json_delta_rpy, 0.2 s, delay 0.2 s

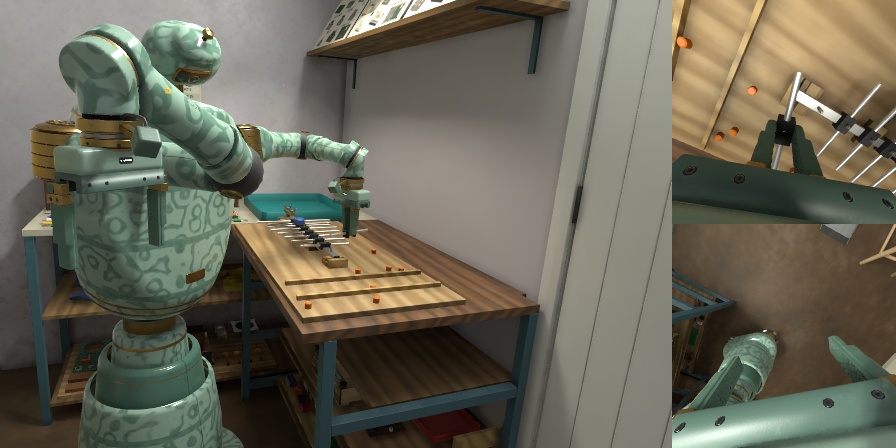R 412 -390 271, 0 0 -100, 0 -100 0, 110. L 345 418 125, 1 1 -100, -92 40 -1, 21. Base. Camera 892 -747 440, -44 87 -23, 88 46 6

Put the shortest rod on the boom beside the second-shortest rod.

{"left": {"position": {"x": -20.6, "y": -1.3, "z": -6.2}, "rotation": {"roll": -0.3, "pitch": -0.2, "yaw": -5.2}, "grip": 0.00}}
